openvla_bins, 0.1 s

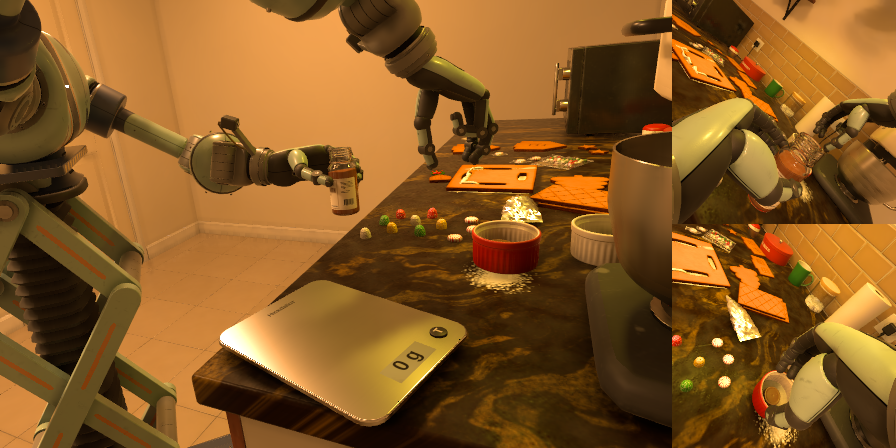R 158 -93 614, 10 94 33, 96 -18 21, 42, tips 15 18 124, 24 75 125, 6 76 125, -10 41 64. L 9 -75 691, 60 40 -70, -80 32 -50, 35, tips 15 -19 124, 21 -70 125, 4 -69 125, -12 -65 121. Camera 281, -9 -94 -33

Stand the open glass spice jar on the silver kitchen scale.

114 118 131 128 131 129 111 128 128 128 128 128 128 128 128 128 128 128 128 128 128 128 128 128 128 54 128 128 128 128 128 128 128 128 128 128 128 128
